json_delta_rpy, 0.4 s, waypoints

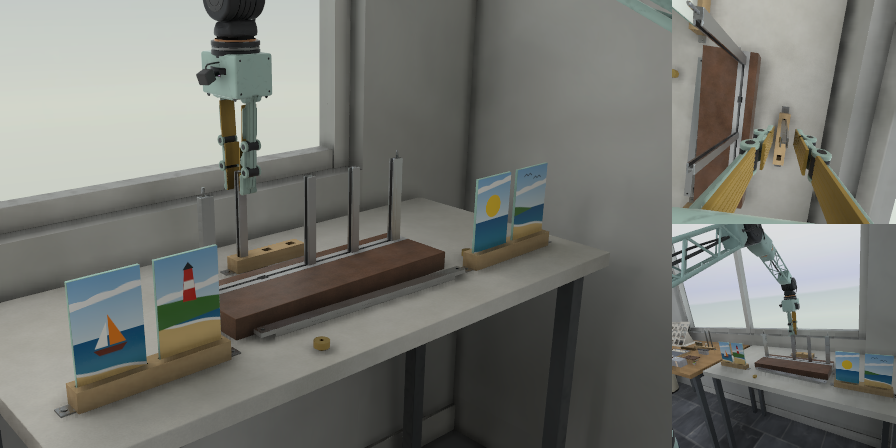R 1027 68 186, 0 0 -100, 100 0 0, 40. Base. Camera -198 885 567, 72 -62 -31, -65 -76 1

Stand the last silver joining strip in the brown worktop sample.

{"arm": {"position": {"x": 0.0, "y": 0.1, "z": -111.4}, "rotation": {"roll": 0.0, "pitch": -0.1, "yaw": 0.0}, "grip": 0.13}}
